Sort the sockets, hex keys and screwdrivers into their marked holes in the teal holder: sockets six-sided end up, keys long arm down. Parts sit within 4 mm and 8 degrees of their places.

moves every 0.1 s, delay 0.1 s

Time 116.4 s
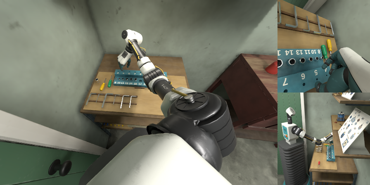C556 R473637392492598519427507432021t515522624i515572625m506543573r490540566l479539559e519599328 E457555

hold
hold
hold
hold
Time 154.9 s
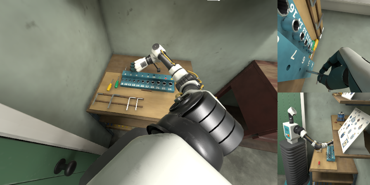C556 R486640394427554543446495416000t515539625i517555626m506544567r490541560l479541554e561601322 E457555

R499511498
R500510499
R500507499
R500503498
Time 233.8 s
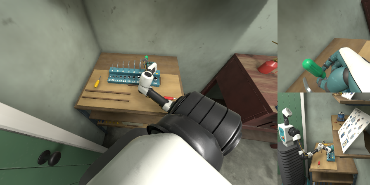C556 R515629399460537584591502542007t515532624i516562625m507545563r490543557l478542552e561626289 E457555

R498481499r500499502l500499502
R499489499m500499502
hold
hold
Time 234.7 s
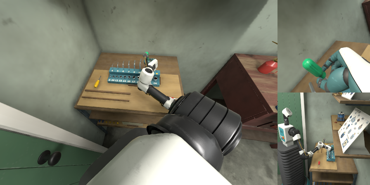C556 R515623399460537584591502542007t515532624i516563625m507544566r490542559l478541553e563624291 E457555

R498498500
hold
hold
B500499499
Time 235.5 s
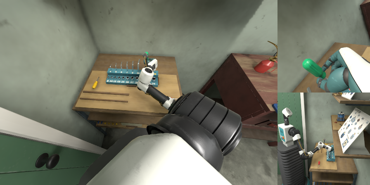C556 R515622400460536584591502542007t515532624i516563625m507544566r490542559l478541553e563624294 E457555

B506486482
Rt501503500m500500501r500500501
hold
hold
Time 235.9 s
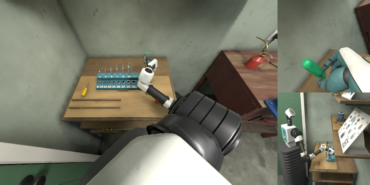C557 R514624398460537584590502543007t515532624i516563625m507544566r490542559l478541553e560624288 E457555

hold
hold
Rt501504499
hold
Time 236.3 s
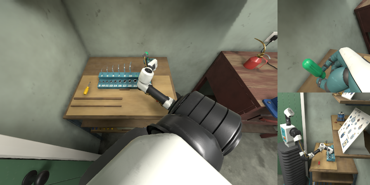C556 R515622400460536584591502542007t515531624i516563625m507544566r490542560l478541554e563624293 E457555

hold
hold
hold
R497489508500499499500
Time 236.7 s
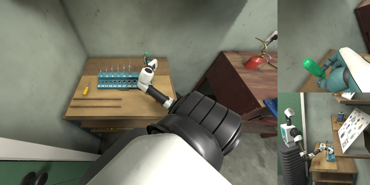C556 R514623399460537584591502542007t516532624i516563625m507544566r490542560l478541554e562624291 E457555

R496481518499497498500
R491478522498493494500t501505499
R487479520496489491500t501504499
R486484514496487491500
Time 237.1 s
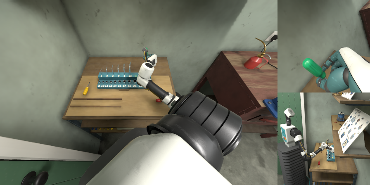C556 R512617405457539581588499547007t516532624i516563625m507544566r490542560l478541554e561622298 E457555

R486489509495485491500t500504499
R486495504495483493500t500506498i500495499r500500499
R487497501495483494500t500504499i500496500
R489500500495483495500i500496499
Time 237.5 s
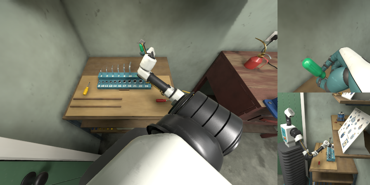C556 R506613410446551568575492565007t516532624i515563625m507544566r490542559l478541554e564616304 E457555

R489501499494482497500t501505499i501494499m500501500
R489501498494482498500t501506498i501493498m500501499r500501499l501501499
R489502497495482499500t500508498i501492498m500501498r500501498
R489503496495482500500i501491497m500501498l500501498
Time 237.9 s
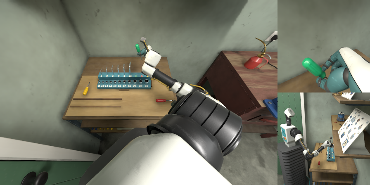C556 R501615409435559548556495583007t516532624i515563625m507544566r490542559l478541553e572608308 E457555

R490503495495482501500t501509497i502490497m500500498r500501498
R491503495496482502500
R491504495496482503500t501511497m500500499
R492505495496482504500i501490497
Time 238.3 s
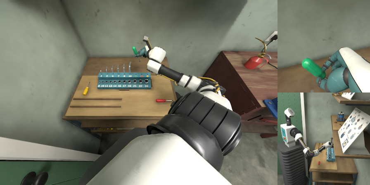C556 R497617406424560525532501595006t516533624i516562625m507545563r490543556l478542551e580597312 E457555

R493505495497482504500
R494504495497483505500
R494504495498484505500
R495505495498485505500
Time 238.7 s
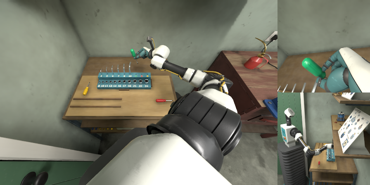C556 R493619403417556501506507600006t516533624i515562625m507545563r490543556l478542551e583590314 E457555

R496506494498486505500
R496506493499485505500
R496506492499484506500
R496507491500483507500
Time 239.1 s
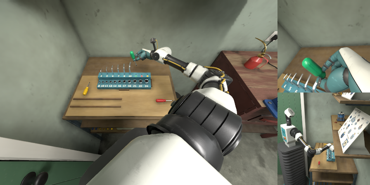C556 R492622401415549482484509598006t516533624i515562625m507545563r490543556l478542551e581588317 E457555

R497509490500482508500
R500511489501483508500
R505513487501485507500t500507498i501492498
R509514486502488505500t500504499i501496499
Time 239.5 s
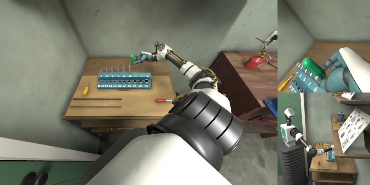C556 R492627396417538459457506590006t516533624i515562625m507545563r490543556l478542551e572595320 E457555

R508513489501493503500m500500502r500499501l501499501
R506511493m500499503r500499502l501499502
R502505496500499500500r500499502
Ri500495499
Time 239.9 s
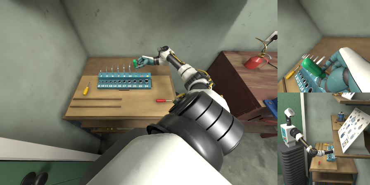C556 R495632393420535452450503586007t516532624i516563625m507544565r490542557l479541552e570596320 E457555

R499498499
hold
R500499499500500501500
R502500499500500502500
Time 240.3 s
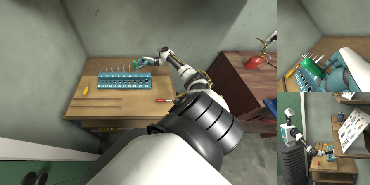C556 R495633392420535451449503586007t516532624i515563625m507544566r490542559l479541553e570597320 E457555

R502502499501501503500
R502503499501501503500
R501504499500500502500
R500504499
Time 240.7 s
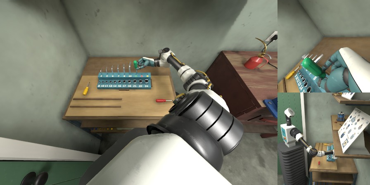C556 R496634393418533452450500586007t516532624i515563625m507544566r490542559l479541553e569597320 E457555

R499505499
R499505498t499504499m500500501r500500501l500500501
R499504498
R500502499
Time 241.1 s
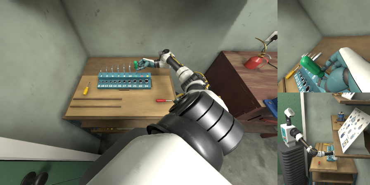C556 R496637393418532452449500586006t516533624i515562625m507544566r490542559l479541553e567599321 E457555

R500500499
hold
Rt499504499
Ri501496499
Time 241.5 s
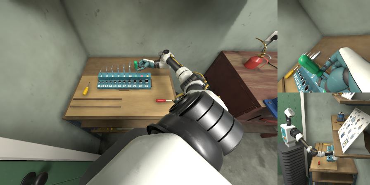C556 R496638393418532452449500586005t516533624i515562625m507544566r490542560l478541554e566599321 E457555

hold
hold
hold
R499491498i500496499
